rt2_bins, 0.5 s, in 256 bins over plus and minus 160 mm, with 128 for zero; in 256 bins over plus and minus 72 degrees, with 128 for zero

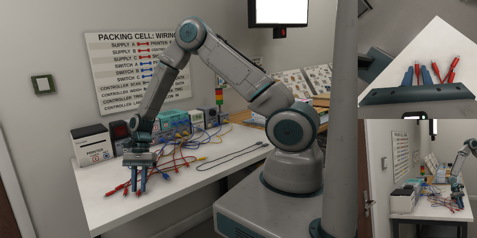R 454 264 21, -27 38 -89, 82 58 0, 22. Base. Camera -139 569 415, 73 -64 -25, -68 -73 -10

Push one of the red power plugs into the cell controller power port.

0 128 128 123 128 128 128 253 128 128 128
